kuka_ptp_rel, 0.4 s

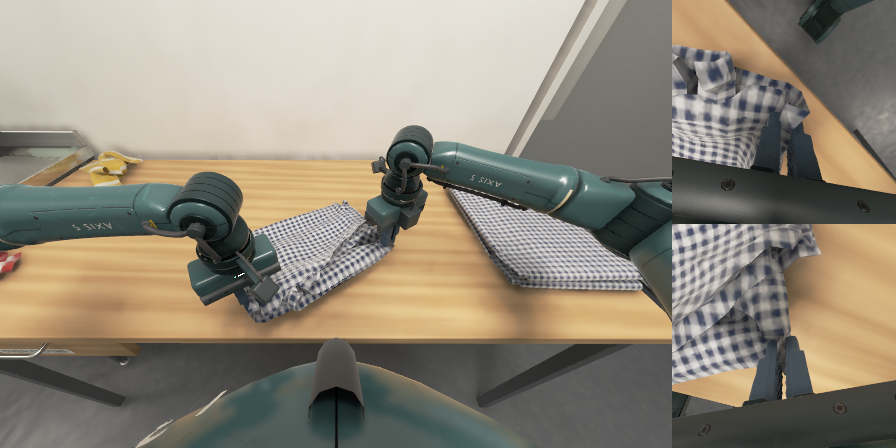R joints 82 33 -81 102 -98 94 35, 460 -112 908, 6 0 -100, 54 -84 3, 6. L joints 88 47 -89 133 -92 91 -60, 316 145 906, 0 1 -100, -54 84 1, 8. Torso joints 345. Base. Head 0 43. Camera 112 0 1278, 73 0 -68, 0 -100 0

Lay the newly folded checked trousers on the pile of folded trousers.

R: PTP_REL {A1 0.62, A2 0.18, A3 -0.45, A4 -5.07, A5 -1.47, A6 -1.79, A7 -13.09}
R: GRIP(0.0)
L: PTP_REL {A1 -0.45, A2 -7.43, A3 0.26, A4 -2.40, A5 0.04, A6 0.23, A7 12.51}
L: GRIP(4.6)
